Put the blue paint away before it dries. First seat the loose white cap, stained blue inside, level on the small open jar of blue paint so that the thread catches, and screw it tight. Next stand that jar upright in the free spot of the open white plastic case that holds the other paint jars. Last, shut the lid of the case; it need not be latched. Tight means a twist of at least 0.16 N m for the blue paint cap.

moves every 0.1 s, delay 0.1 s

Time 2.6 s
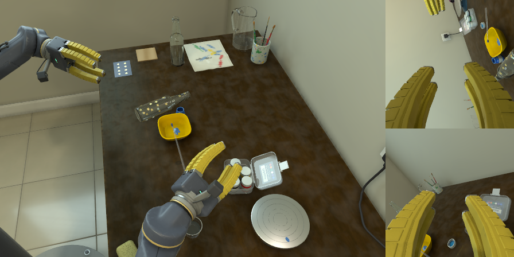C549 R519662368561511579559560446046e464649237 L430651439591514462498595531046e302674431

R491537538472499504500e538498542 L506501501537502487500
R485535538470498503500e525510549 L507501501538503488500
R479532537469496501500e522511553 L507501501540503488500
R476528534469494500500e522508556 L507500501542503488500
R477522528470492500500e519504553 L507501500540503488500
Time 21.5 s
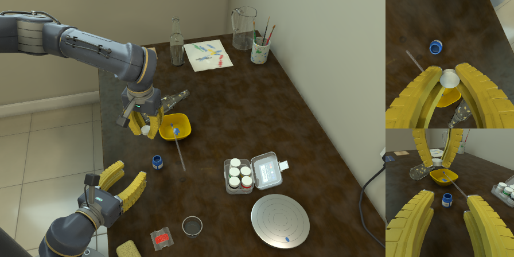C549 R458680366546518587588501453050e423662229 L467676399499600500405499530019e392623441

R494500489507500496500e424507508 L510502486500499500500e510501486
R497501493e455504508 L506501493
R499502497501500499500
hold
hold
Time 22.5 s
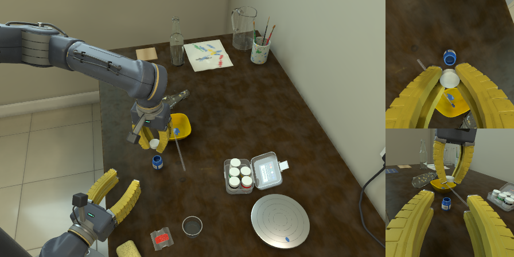C549 R455679360547505588588500453050e392665230 L472683392499600500404500529019e396627433

L500533500
L500525500
L500515500
L500508500
L500504500
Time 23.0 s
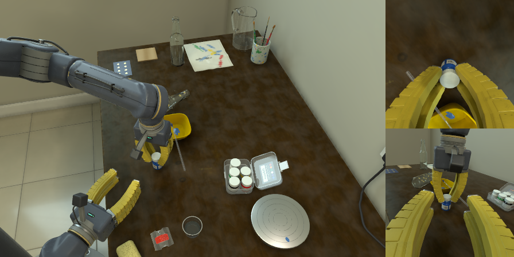C549 R455679361547505588588500453050e392665230 L472698392500600500404500528019e393636429

L500502500
hold
hold
L500500500500501500500
L500501500500507500500
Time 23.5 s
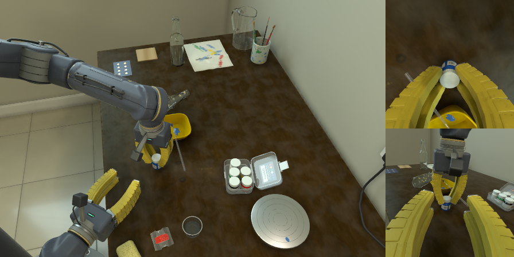C549 R455679361547505588588500453050e392665230 L472700392500600500404500529019e393637428

L500502500500516500500
L500502500500527500500
L500502500500535500500
L500502500500538500500
L499502500500539500500
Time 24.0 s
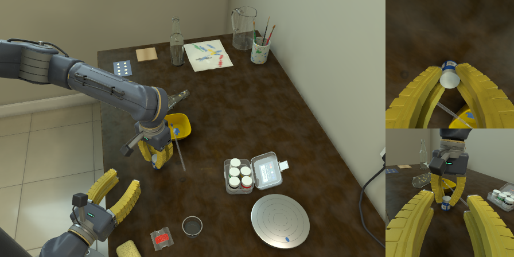C549 R455679361547505588588500453050e392665230 L472700392500600500426500567019e393637428

L499502500500540500500
L500502500500539500500
L500503500500539500500
L499502500500539500500
L499502500500539500500
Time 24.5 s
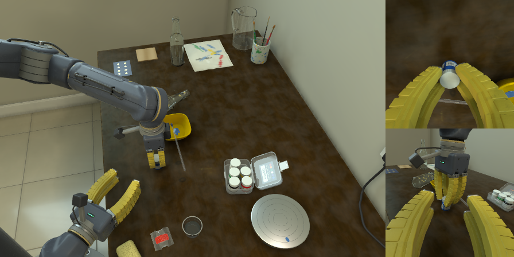C549 R455679360547505588588500453050e392665230 L472700392500600499491501600019e393637428

L500502500500540500500
L500502500500540500500
L500503501501539500500
L499502501501539500500
L499502501500539500500
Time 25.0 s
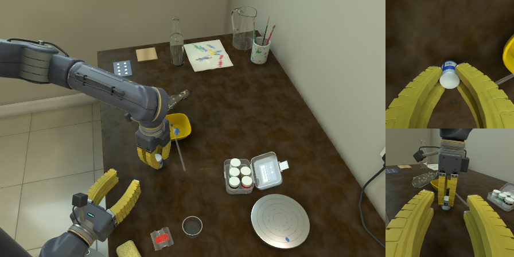C549 R455679360547505588588500453050e392665230 L472700392500600499560500580019e393636429

L500502500500539500500
L500502500500539500500
L500502500500540500500
L499502501500540499500
L500502501500539499500
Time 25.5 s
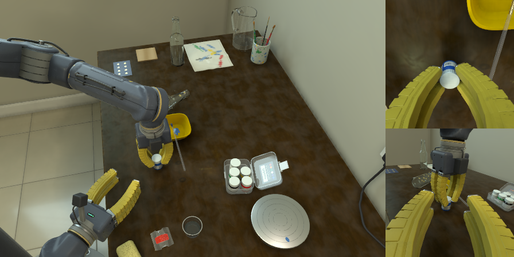C549 R455679361547505588588500453050e392665230 L472700392500600499598500518019e394636428

L500502501500539500500
L500502501500539500500
L499502501501539500500
L499503501501539500500
L500503500500540500500
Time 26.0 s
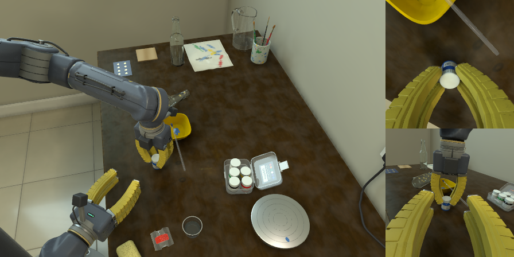C549 R455679360547505588588500453050e392665230 L471700392500600500581500442019e394636429

L500502500500540500500
L500502500500539500500
L500503500500539500500
L500503501500539500500
L500502501500539500500
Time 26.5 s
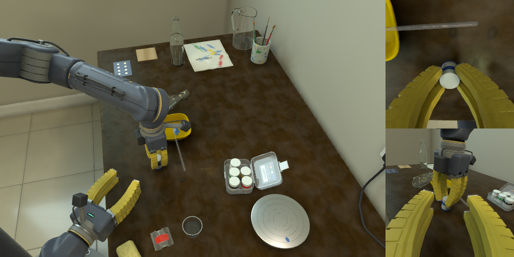C549 R455679360547505588588500453050e392665230 L471700392499600500528500404019e394636428

L500503501500539500500
L500503501500538500500
L500503500500533500500
L499503500500525500500
L499503500500513500500
